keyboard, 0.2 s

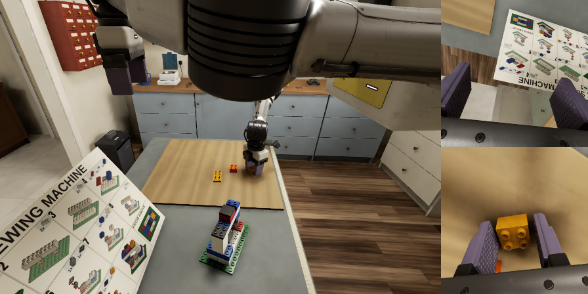R 138 522 721, 0 100 0, 54 0 -84, 44. L -191 107 461, 0 100 0, 3 0 -100, 94. Base. Camera 549, 0 50 87, 100 0 0

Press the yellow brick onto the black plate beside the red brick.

R> x40
